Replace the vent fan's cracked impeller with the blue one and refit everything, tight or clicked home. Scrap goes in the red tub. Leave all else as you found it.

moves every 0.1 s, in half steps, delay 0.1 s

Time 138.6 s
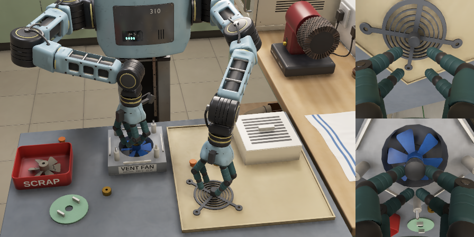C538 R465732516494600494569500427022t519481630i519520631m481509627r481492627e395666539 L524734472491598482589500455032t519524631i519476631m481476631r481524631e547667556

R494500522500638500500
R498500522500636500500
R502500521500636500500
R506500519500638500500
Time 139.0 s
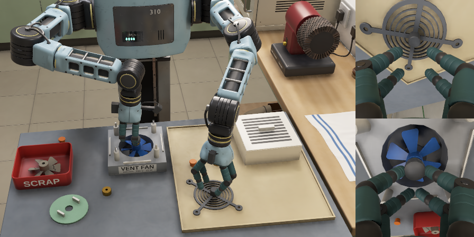C538 R464732520492600500492500400022t519481630i519520631m481508627r481492627e395665539 L524734472491598482589500455032t519524631i519476631m481476631r481524631e547667556

R509500518502638499500t500506499i500489497m500501501r500499501
R513500516502638499500e502498499
R516500513502638499500i500490497r500498501
R518500508500638500500t500506499i500492498m500502501r500497501
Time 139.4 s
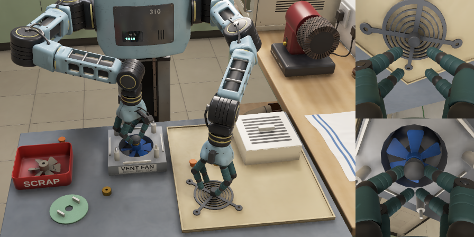C538 R466732523495600507421500439023t519480631i519519631m481509628r481491628e395666539 L524734472491598482589500455032t519524631i519476631m481476631r481524631e547667556

R519500505500638500500t500504498i500495498m500504501r500496501
R520500501500638500500t500503499i500496499m500505502r500495502
R518500497502638499500i500497499m500505501r500495501e506490500 L499498503
R516500491502638499500t500506499i500493498m500501500r500500499e506490500
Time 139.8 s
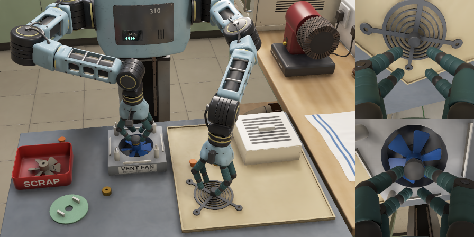C538 R469732524502600508402500518024t518480631i519519631m481512629r481488629e395665539 L524734472491598482589500455032t519524631i519476631m481476631r481524631e547667556

R514500488500636500500t500509497i500488496m500494497r500507497
R511500485500636500500t500513496i500482494m500487495r500513495
R507500484500636500500i500482493m500489496r500510496
R501498482500638500500i500482494m500494498r500506498
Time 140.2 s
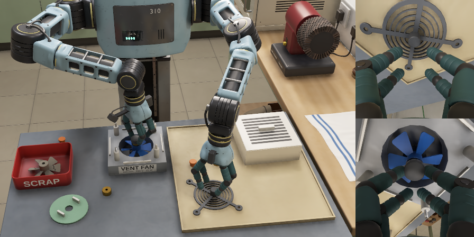C538 R473732522507600504447500585022t518481631i519519631m481509627r481492627e396663539 L524733472491598482589500455032t519524631i519476631m481476631r481524631e546667556

R499498481500638500500t501508497i500486495m500500501r500500501
R495498483500638500500t501506499i500489497m500503502r500497502e507482501
R491498484500638500500t500505499i500492498m500505502r500495502
R486498486500638500500t500504499i499493498m500506502r500494502
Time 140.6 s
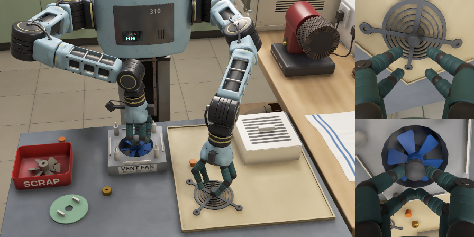C538 R473732518508600498527500596022t519481631i519520631m481508628r481493628e396661539 L524734472491598482589500455032t519524631i519476631m481476631r481524631e547667556

R482500488500638500500t500503499i499494498m500506501r500494501
R481500490500636500500i499495499m500505501r500495501
R481498495500622500500t500502500i500496499m500502501r500498501
R492498501500544500500t500501500i500498500m500499500r500501500
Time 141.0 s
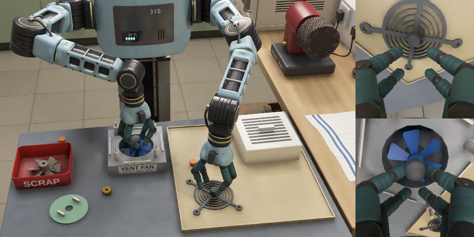C538 R471732515504600493590500544024t518481631i519521631m481514629r481486629e397658540 L524734472491598482589500455032t519524631i519476631m481476631r481524631e547667556

R504500505498456501500t500499500i500501500
R515500509498392501500t500497500i500502500m500501500r500499500
R516498513500368500500t500494500i500504500m500504500r500496500e499510498
R513498516500362500500t500493500i500507500m500511501r500489501
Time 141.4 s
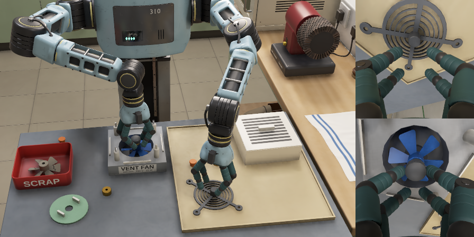C538 R470732515504600492588500547027t518480631i519523631m481514630r481486630e397659540 L524734472491598482589500455032t519524631i519476631m481476631r481524631e547667556

R512498519500362500500i500505500m500511501r500489501
R506500521500362500500i500502500
R505500522500362500500r500495501
R498500522500362500500
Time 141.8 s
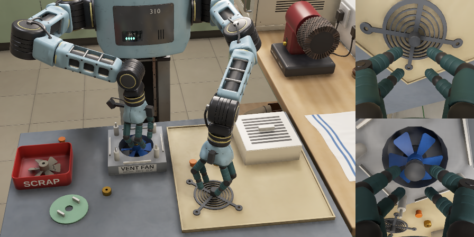C538 R473732518508600498524500597039t518473631i519528632m481524631r481476630e396661539 L524733472491598482589500455032t519524631i519476631m481476631r481524631e547667556

R496498521500362500500m500502501
R490498519500364500500m500501500r500499500e497510499
R488498518500364500500m500501500e502504499
R483500516500362500500
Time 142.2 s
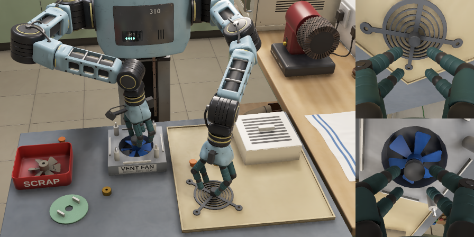C538 R472732522507600505444500583039t518473631i519528632m481527631r481474631e396664539 L524733472491598482589500455032t519524631i519476631m481476631r481524631e547667556

R481500512500362500500
R480500508500362500500
R480500504500362500500
R480498499500362500500
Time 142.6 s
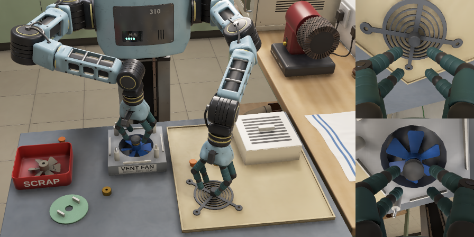C538 R469732524501600508401500514039t518473631i519528632m481527631r481473631e395665539 L524733472491598482589500455032t519524631i519476631m481476631r481524631e547667556

R481498495500364500500
R483500490500364500500e502498499
R484500487500362500500
R490498485500362500500
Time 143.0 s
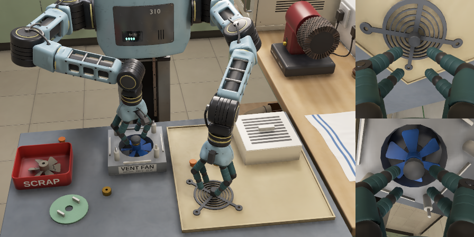C538 R465732523495600507423500436039t518473631i519528632m481527631r481473631e395666539 L524733472491598482589500455032t519524631i519476631m481476631r481524631e547667556

R491500484500362500500
R497498482498362501500
R500500483498362501500
R504498483500364500500
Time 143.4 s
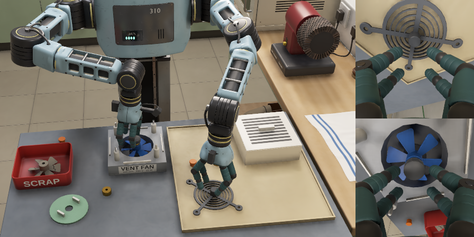C538 R464732519492600500496500400039t518473631i519528632m481527631r481473631e395666539 L524734472491598482589500455032t519524631i519476631m481476631r481524631e546667556

R509498484500364500500t500505500i500494500m500495500r500505500e500500500
R514498486500364500500e500498500
R515498490498370501500t500505500i500494500m500495500r500505500e500500500
R511500496498408501500t500505500i500495500m500495500r500505500e500502500
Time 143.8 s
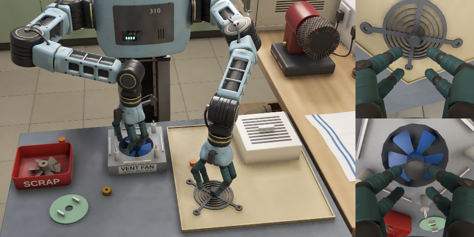C538 R465732516494600494571500430032t518476631i519524632m481524631r481476631e395666539 L524733472491598482589500455032t519524631i519476631m481476631r481524631e546666556

R506500498500452500500t500502499i500496498m500497499r500503499e500502500
Rt500506498i500490497m500492498r500508498
Rt500509497i500483494m500486495r500514495
Rt500512496i500480493m500483494r500517494
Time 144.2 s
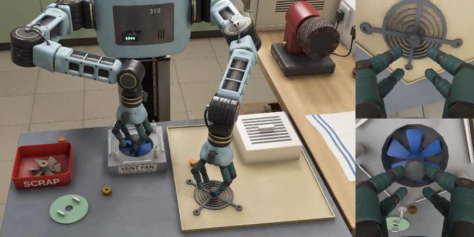C538 R467732515497600492593500464024t518480631i519520631m481519630r481481630e395666539 L524734472491598482589500455032t519524631i519476631m481476631r481524631e547667556

R497498503500508500500m500488495r500512495
R492498507500548500500t500512496i500479492m500492497r500508497
R487498512500592500500t500510497i500483494m500498500r500502500
R484496515500622500500t500508498i500486495m500501501r500499501
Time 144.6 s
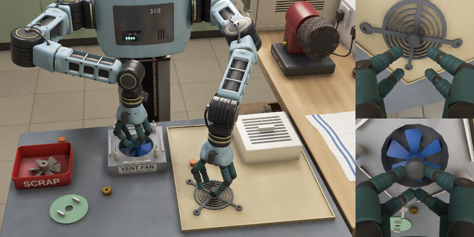C538 R467732515496600493590500457021t518482630i519519631m481506626r481494626e395666539 L524734472491598482589500455032t519524631i519476631m481476631r481524631e547667556

R486496519500634500500t500506499i500488497m500503502r500497502
R491498521500636500500t500504499i500491498m500505502r500495502e506496500
R494498522500638500500t500503499i500492498m500506502r500494502
R498498522500638500500i500494498m500506502r500494502
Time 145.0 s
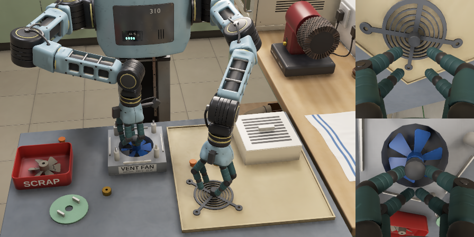C538 R464732518492600497535500406022t518481631i519520631m481509628r481491628e395666539 L524734472491598482589500455032t519524631i519476631m481476631r481524631e547667556

R503498523500638500500t501503499i500495498m500505501r500495501
R506498521500638500500t501502500i500496499m500504501r500496501
R510498520500638500500t500504499i500494498m500501500r500499500
R513498516500638500500t500507498i500490497m500495499r500505499
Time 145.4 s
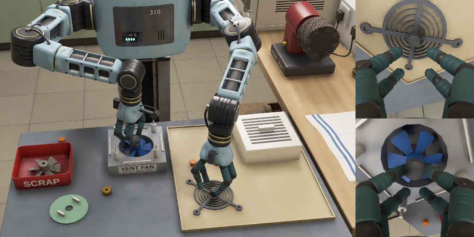C538 R464732521492600504454500411023t519480631i519520631m481515630r481485630e395666539 L524733472491598482589500455032t519524631i519476631m481476631r481524631e547667556

R516498513500638500500t500509497i500488496m500493498r500507498e502496499
R518498508499638498500e500492500
R519498503499638498500t500506498i500491497m500499499r500501499
R519498499499638498500t500505499i500493498m500503501r500497501
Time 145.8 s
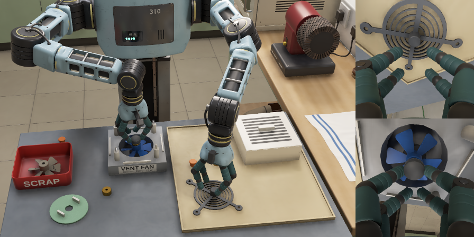C538 R467732524498600508403500475022t518480631i519519631m481510628r481490628e396665539 L524733472491598482589500455032t519524631i519476631m481476631r481524631e547667556

R517498495500638500500t500504499i500495498m500505501r500495501
R516498491500638500500t500503499i500496499m500505502r500495502
R514498488500638500500i500497499m500504501r500496501
R511498485500638500500t501506498i500494498m500501500r500499500e503486501
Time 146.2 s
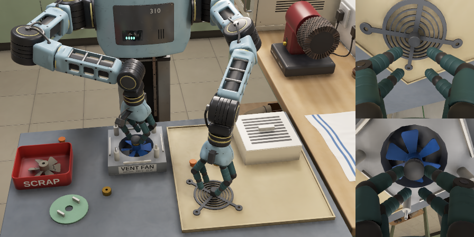C538 R471732523504600507417500555023t518480631i519519631m481514629r481487629e396665539 L524734472491598482589500455032t519524631i519476631m481476631r481524631e546667556

R509498484500638500500t501508498i500490497m500496499r500505499
R503498481500638500500t500510497i500486495m500492497r500509497
R499496481500638500500t500510497i500485495m500491497r500509497
R493496483498638501500t500508498i500487496m500497499r500503499
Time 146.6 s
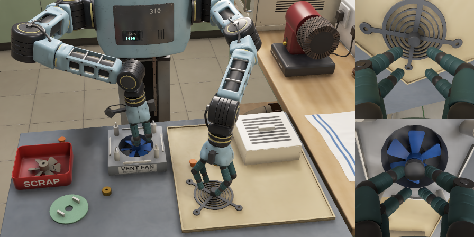C538 R473732520508600502486499599022t518481631i519519631m481512629r481489629e396663539 L524734472491598482589500455032t519524631i519476631m481476631r481524631e547667556

R491496484498638501500t500505498i500490497m500502501r500497501
R488498486500638500500t500504499i500492498m500506502r500494502e505482502
R484498487500636500500t500503499i500494498m500506502r500494502
R481496490500636500500i500495498m500506501r500494501
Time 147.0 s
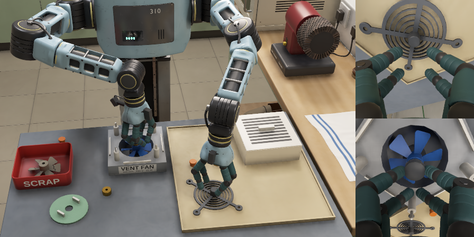C538 R472732516506600495564500577023t518481631i519520631m481510628r481490628e396660539 L524734472491598482589500455032t519524631i519476631m481476631r481524631e547667556

R481496495500622500500t500502500i500496499m500503501r500497501
R491498499500546500500t500501500i500498500m500499500r500501500
R504498505500456500500t500499500i500501500m500498499r500502499
R515498509500392500500t500497499i500502499m500500499r500500499
